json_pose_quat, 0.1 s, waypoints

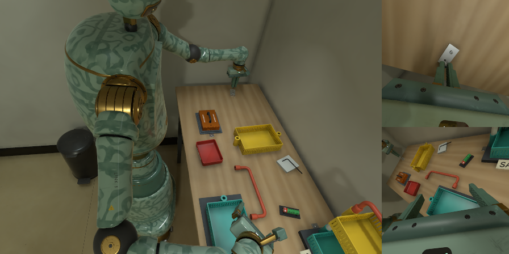R 449 -417 176, 42 68 -61, 68 -68 -29, 110. L 535 463 54, 1 -2 -100, -98 -22 0, 7. Base. Camera 204 -670 861, 5 68 -73, 100 -1 7
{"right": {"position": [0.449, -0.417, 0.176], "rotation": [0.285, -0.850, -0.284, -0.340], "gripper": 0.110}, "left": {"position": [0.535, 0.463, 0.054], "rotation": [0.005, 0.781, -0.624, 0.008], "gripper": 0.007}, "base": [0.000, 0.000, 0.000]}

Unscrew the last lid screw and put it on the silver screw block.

{"right": {"position": [0.449, -0.417, 0.177]}, "left": {"position": [0.536, 0.462, 0.053], "rotation": [0.006, 0.780, -0.626, 0.007], "gripper": 0.000}}
